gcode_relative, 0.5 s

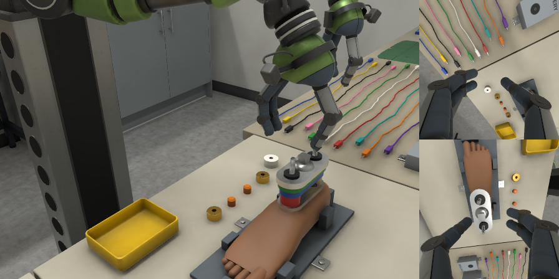R 597 -7 184, -5 0 -100, -100 1 5, 60, tips 0 -39 145, 12 38 146, -12 38 146. L 537 272 191, 0 0 -100, 84 -54 0, 40, tips 0 29 145, 12 -28 147, -12 -28 146. Base. Camera 865 -500 464, -60 65 -47, 75 66 -4

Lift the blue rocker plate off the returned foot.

T1 G91 G1 X9.6 Y5.9 Z-5.6 A0.2 B-0.4 C-0.4 S60.8
T2 G91 G1 X-0.3 Y0.0 Z0.2 A0.0 B0.0 C0.0 S40.9
